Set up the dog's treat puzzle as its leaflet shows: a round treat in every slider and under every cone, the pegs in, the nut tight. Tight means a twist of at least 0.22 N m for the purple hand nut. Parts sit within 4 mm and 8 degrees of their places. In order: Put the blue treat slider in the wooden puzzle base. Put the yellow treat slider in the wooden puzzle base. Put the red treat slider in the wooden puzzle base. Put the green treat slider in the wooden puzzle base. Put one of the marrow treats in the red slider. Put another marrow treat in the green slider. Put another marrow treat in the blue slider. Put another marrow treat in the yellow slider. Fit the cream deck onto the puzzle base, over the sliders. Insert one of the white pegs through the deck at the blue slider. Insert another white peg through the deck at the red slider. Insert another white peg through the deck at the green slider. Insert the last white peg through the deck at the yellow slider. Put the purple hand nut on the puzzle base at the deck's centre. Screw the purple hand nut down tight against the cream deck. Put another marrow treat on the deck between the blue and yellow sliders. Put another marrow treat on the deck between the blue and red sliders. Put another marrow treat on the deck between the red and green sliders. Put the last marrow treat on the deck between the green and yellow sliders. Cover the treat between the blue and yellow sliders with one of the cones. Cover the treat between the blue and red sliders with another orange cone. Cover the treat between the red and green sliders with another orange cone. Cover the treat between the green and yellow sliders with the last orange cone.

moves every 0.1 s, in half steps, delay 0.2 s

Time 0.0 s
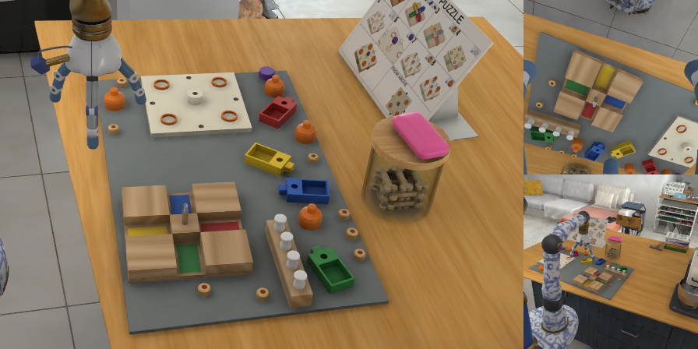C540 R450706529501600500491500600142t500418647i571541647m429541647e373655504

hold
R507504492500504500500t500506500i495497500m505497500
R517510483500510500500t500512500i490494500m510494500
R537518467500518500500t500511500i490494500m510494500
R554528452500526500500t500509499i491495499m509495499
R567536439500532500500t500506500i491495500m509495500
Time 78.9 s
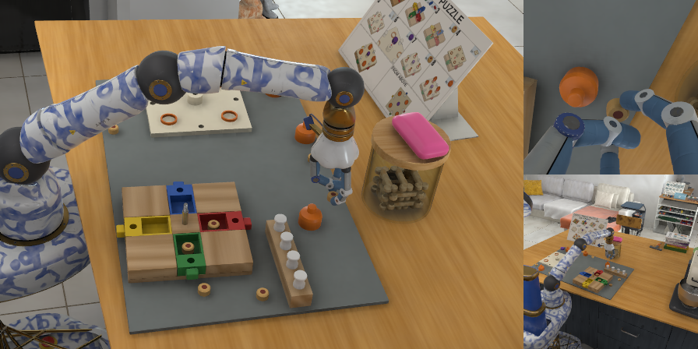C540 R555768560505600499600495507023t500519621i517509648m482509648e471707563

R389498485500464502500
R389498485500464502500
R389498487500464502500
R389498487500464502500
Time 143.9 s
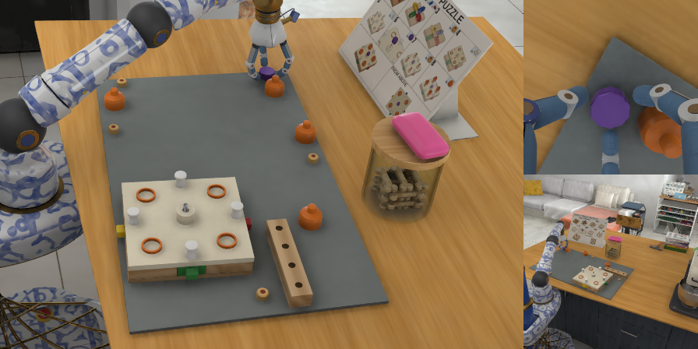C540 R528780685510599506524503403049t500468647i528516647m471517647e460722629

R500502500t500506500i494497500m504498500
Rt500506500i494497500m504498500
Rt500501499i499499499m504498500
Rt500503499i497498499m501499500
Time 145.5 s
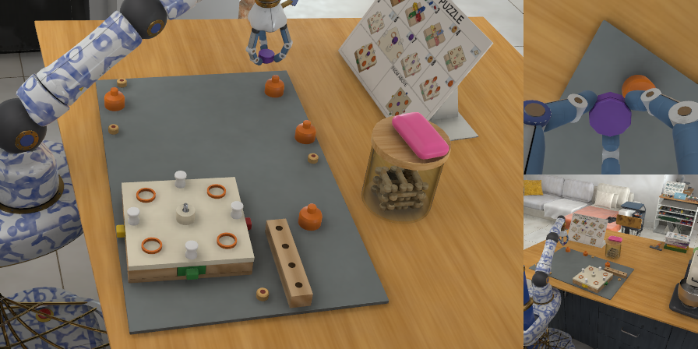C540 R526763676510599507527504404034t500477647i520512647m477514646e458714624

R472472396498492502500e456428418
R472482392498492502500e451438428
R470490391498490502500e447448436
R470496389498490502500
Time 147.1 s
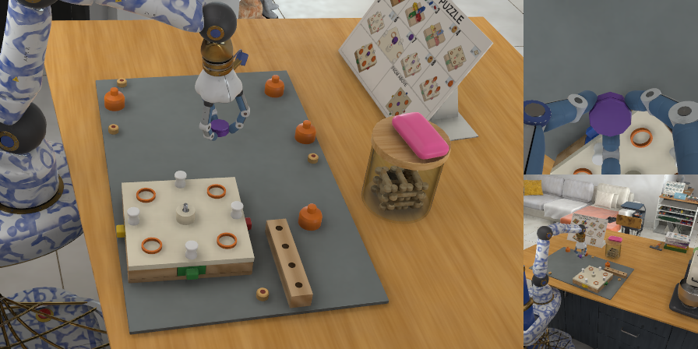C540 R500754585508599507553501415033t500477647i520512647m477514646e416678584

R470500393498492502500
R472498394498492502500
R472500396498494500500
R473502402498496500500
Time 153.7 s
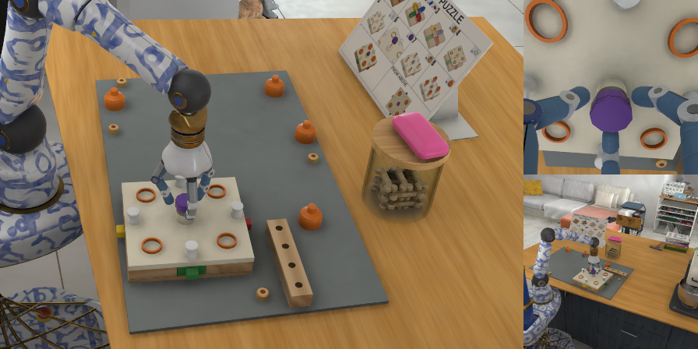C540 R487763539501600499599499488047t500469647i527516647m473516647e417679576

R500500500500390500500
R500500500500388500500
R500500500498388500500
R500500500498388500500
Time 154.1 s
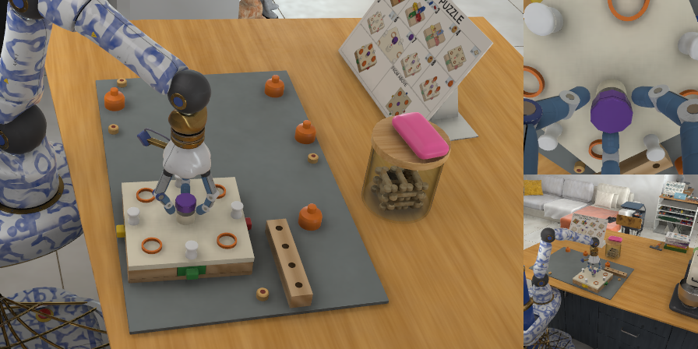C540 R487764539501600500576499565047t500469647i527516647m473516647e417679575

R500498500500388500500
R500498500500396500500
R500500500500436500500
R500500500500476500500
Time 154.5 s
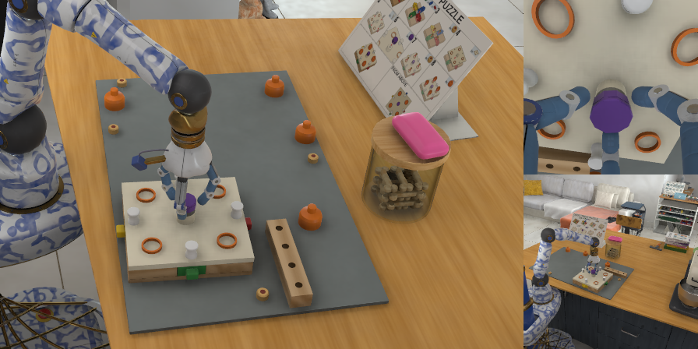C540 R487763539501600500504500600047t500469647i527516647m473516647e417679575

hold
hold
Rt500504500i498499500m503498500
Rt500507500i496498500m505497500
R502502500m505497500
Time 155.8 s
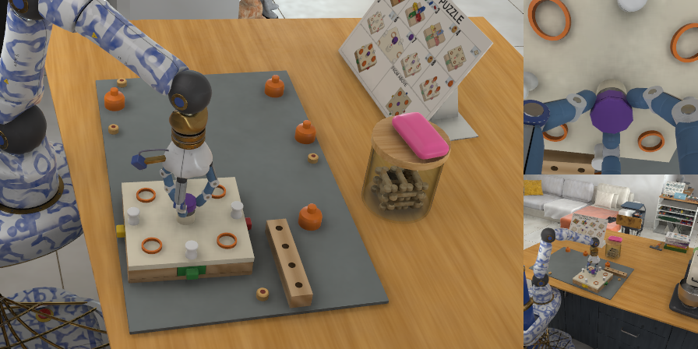C540 R487764539501600499528500596034t500476647i523512646m480513647e417679575

R502498502500614500500
R502498500500614500500i486494494
R502500500500614500500
R502500500500614500500
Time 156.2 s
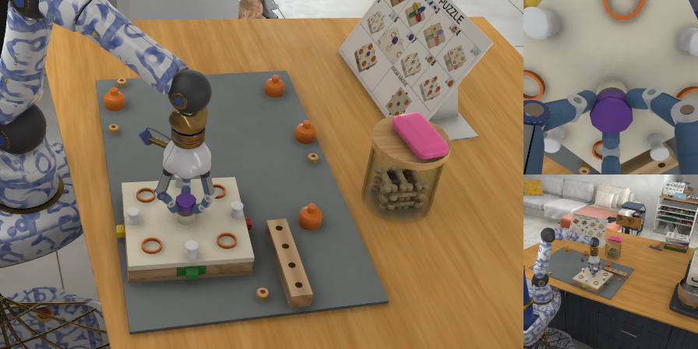C540 R487764539501600499590500544033t500476647i523512646m480512646e417679576

R502500500500614498500
R502500500500614498500
R502498500500614498500
R502500498500614500500
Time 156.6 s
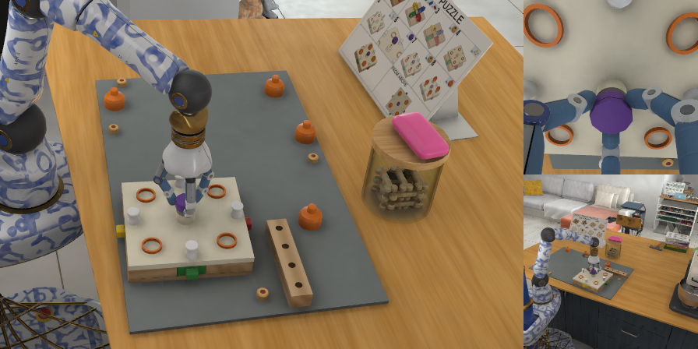C540 R487764540501600499592499462033t500476647i522512646m479512646e417679576

R502500498500614500500i486495494m513490493
R502498498500614500500
R502500498500612498500e496500496
R500500498500612498500
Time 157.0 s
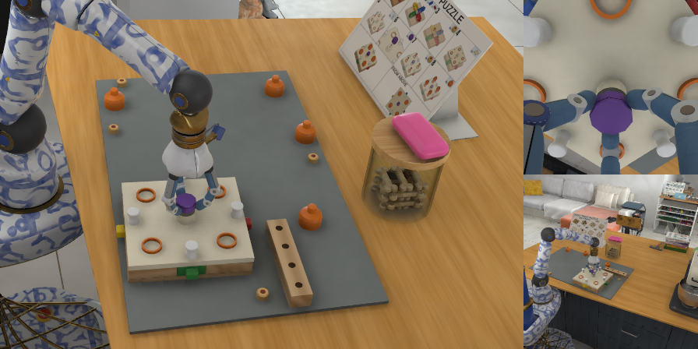C540 R487764540500600499533499405033t500476647i522512646m479512646e418679577

R500498498500614500500
R500500498500614500500
R500500498498614500500
R500498498498612500500i488493495
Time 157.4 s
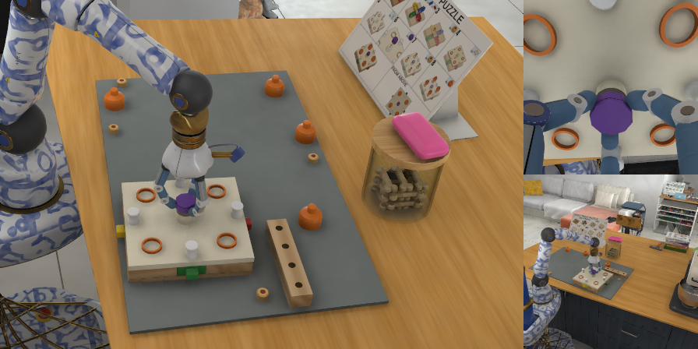C540 R487764540501600500451500413033t500476647i521513646m478511646e418679577

R500500500500614500500
R500500500500614500500
R500500500500606500500
R500500500500566500500
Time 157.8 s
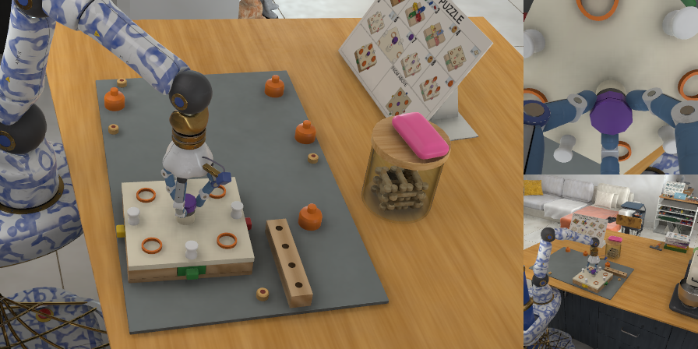C540 R487764540501600499402501478033t500477647i521513646m478512646e418679577

R500498500500524500500
Rt500511497i489495496m512492495
Rt500509497i491496497m510493496
Rt500507498i493497498m508495497
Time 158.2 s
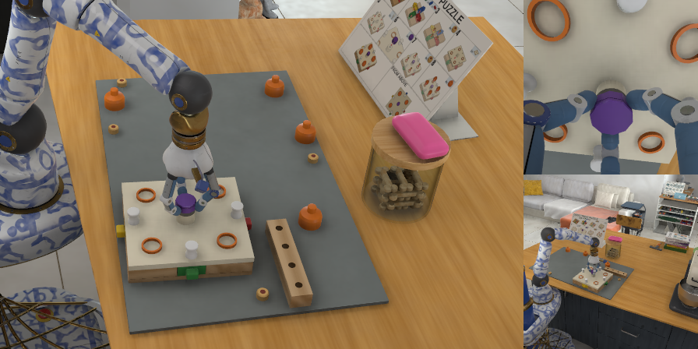C540 R487764539501600499402501518033t500477647i522513646m478512646e418679578

R498498500t500502499i498499499m503498499
Rt500499500i500500499m500500499
Ri501500500m499500500
Rt500499500i501501500m499501500
Rt500498499i502501500m498501500
R500498500500492500500t500494499i504502500m496502500
R500498500500454500500m497502500
R500500500500410500500i502501500
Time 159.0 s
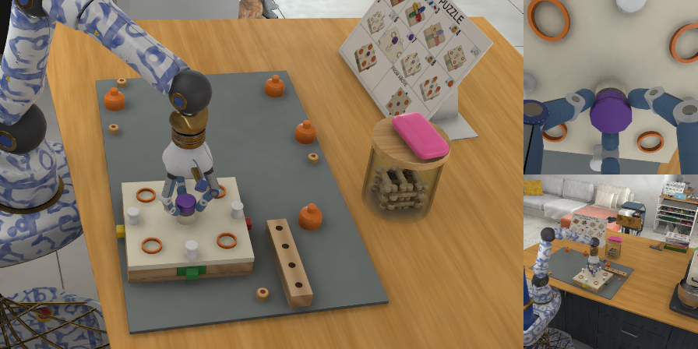C540 R487764539501600499402501518038t500474647i524514646m476513647e418679578

R500500500500388500500t500499500
R500500500500384500500
R500500500500384500500
R500500500500384500500
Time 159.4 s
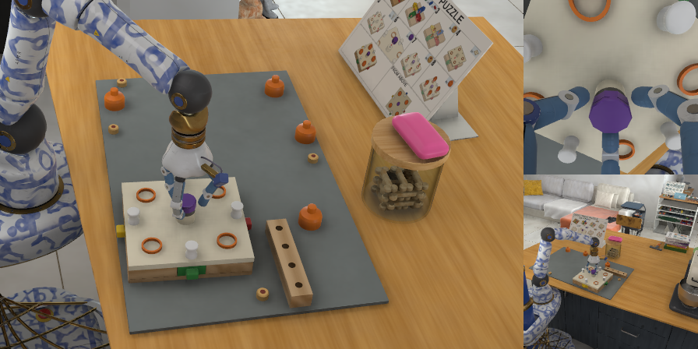C540 R487764540501600499407500464046t500469646i527515646m473515647e418679577

R500500500500386500500
R500500500500386500500
R500500500500384500500
R500500500500384500500
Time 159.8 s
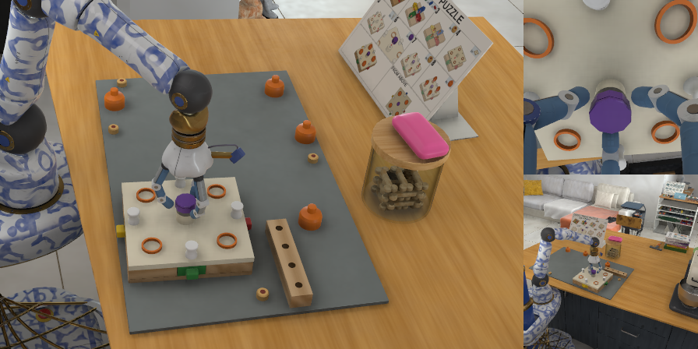C540 R487764539501600499467499406046t500469646i527515646m473515647e418679577

R500498500500386500500
R500498500500386500500
R500500500500384500500
R500500500500384500500
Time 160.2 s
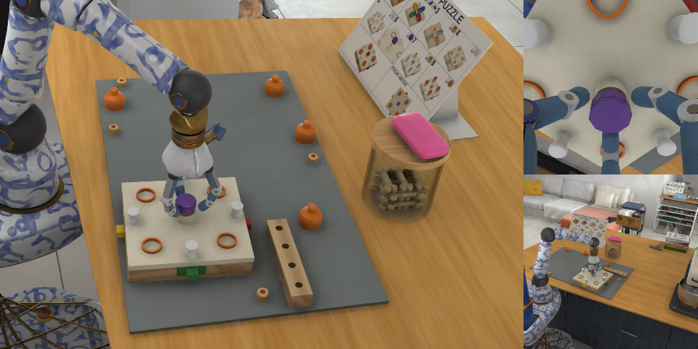C540 R487764540501600499550499413046t500469646i527515646m473515647e417679577

R500500500500384500500
R500500500500386500500
R500500500500386500500
R500500500500384500500
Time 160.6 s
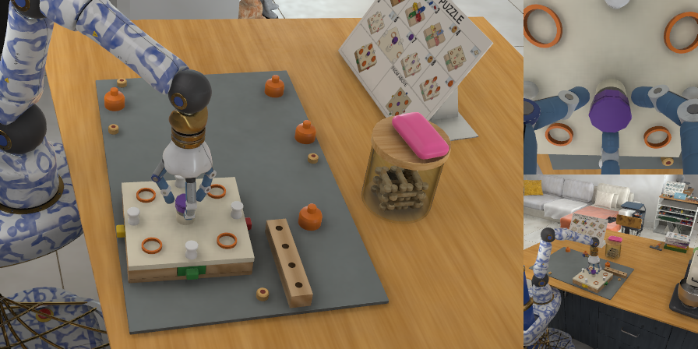C540 R487764540501600499598499481046t500469646i527515646m473515647e417679576

R500500500500384500500
R500500500498384500500
R500498500498384500500
R500498500500384500500
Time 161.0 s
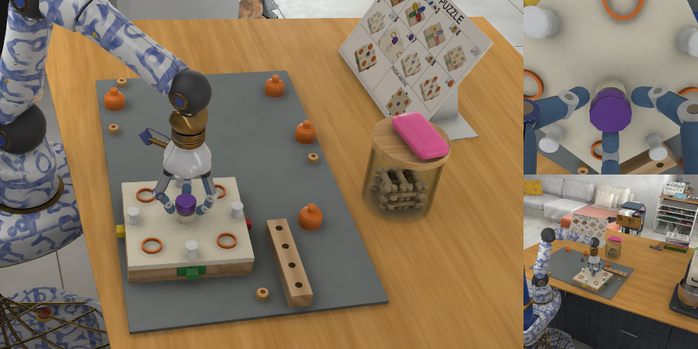C540 R487764540501600500579499562046t500469646i527515646m473515647e417679576

R500500500500384500500
R500500500500392500500
R500500500500432500500
R500500500500476500500
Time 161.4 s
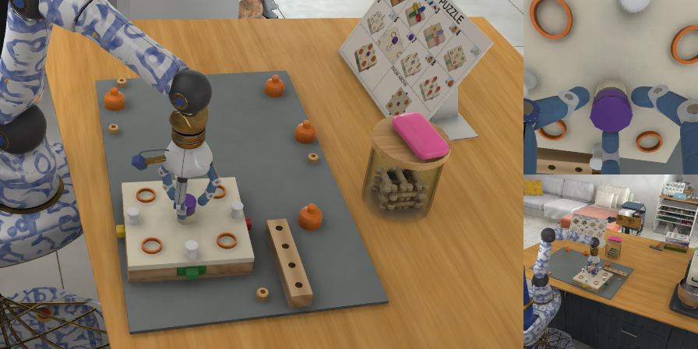C540 R487764539501600499504500600046t500469646i527515646m473515647e417679575

hold
R500498500500500500500
R500500500
Rt500502500i498499500m503499500e496500494
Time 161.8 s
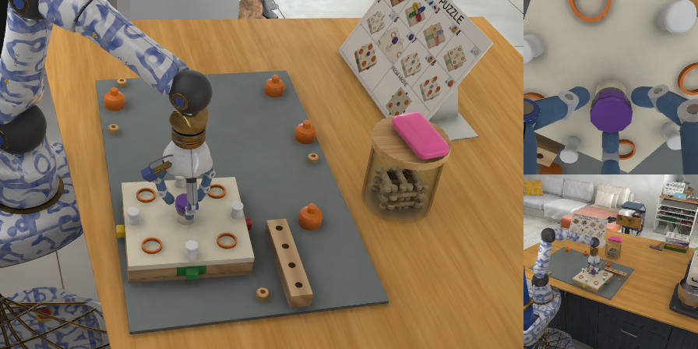C540 R487764540501600500474501597046t500469646i527515646m473515647e417679575

Rt500505500i496498500m505497500
hold
R500502502t500505500i496498500m505497500
Rt500505500i496498500m500500499
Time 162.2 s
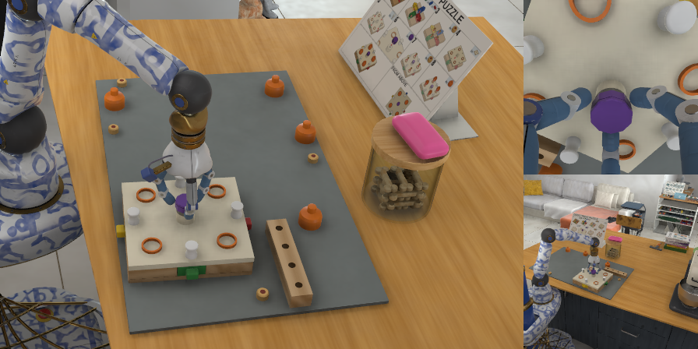C540 R487764539501600500474501597040t500472646i524514646m476514647e416679574

Rt500505500i496498500
R500500500500508500500t500502499i498499499m505498498
R500500500500546500500t500505498i494496497m511494497
R500500500500588500500t500507497i491494496m513492496
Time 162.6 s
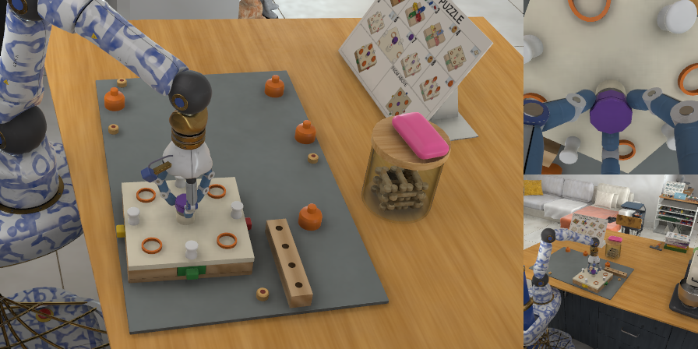C540 R487764540501600500475501597036t500475647i522513647m476514647e416679574

R500500500500610500500t500508497i489495496
R498500500500614500500t500509496i488495495m512492495
R498500500500614500500t500510496i487494494m513491494
R500500500500614500500t500510496i486493494m514491493
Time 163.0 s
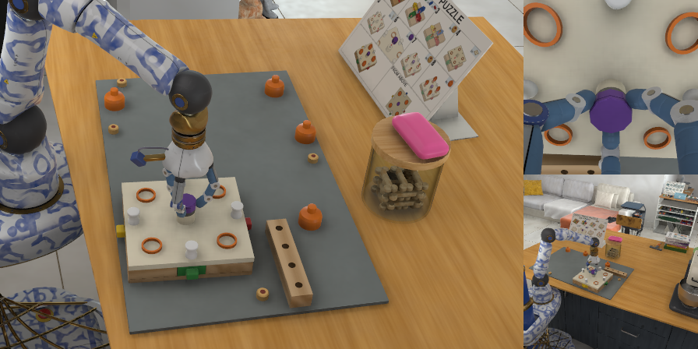C540 R487764540501600499538500592034t500475647i522512646m479512647e417679575

R500500500500614500500
R500500500502612500500
R500500502502614500500
R500500502500614500500
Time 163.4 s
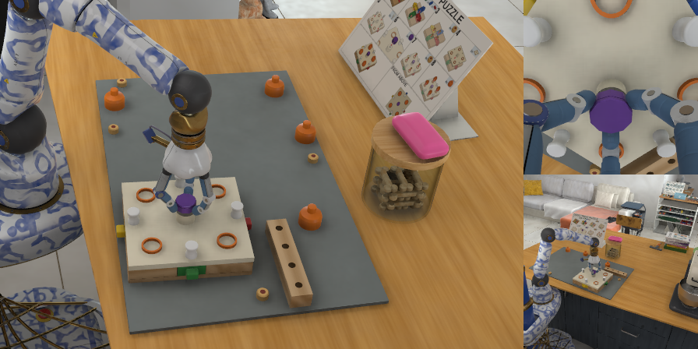C540 R487764539501600499594499533033t500476646i521512646m479512646e417679576

R500500502500614500500
R500500502500614500500
R500500500500612500500
R500500500500614500500
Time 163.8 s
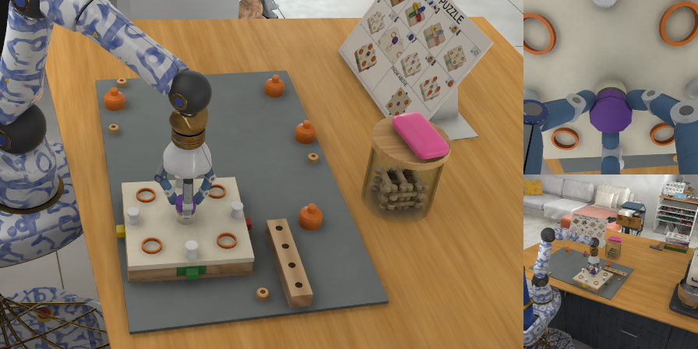C540 R487764539501600499588499452033t500476646i521512646m479512646e417679576

R500500500500614498500
R502500500500612498500
R502500502500614500500
R502500500500614500500
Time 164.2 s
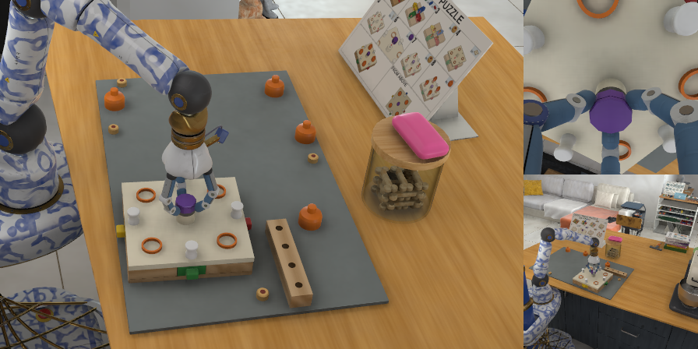C540 R487764539501600499523499403033t500476646i521512646m479512646e418679577

R502500500500614500500
R502500500500614500500
R502500500500612500500
R500500500500612498500
